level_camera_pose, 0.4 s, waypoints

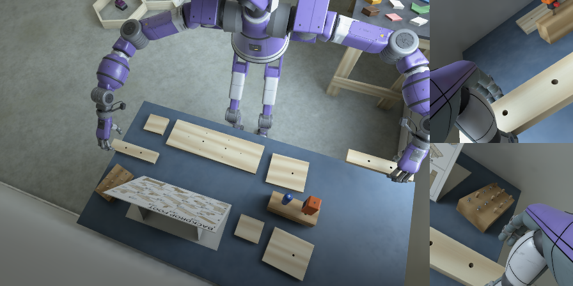R -538 1108 531, 7 100 -2, -36 0 -93, 68, tips 15 5 124, 21 88 126, 4 89 125, -12 89 122. L 595 1053 345, -5 100 1, 40 1 92, 48, tips 15 -14 124, 20 -77 126, 4 -77 125, -13 -77 121. Base. Camera 1194, -7 91 41, 100 8 0
R366777383507600498464500407068t500500500i500500500m500500500r500500500 L649763336495600501540501592048t500500500i500500500m500500500r500500500 B500500500

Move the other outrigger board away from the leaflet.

R366777383507600498464500407069i500501500 L650783336495600502540501591033t502470493i500517497m500509498r500504500
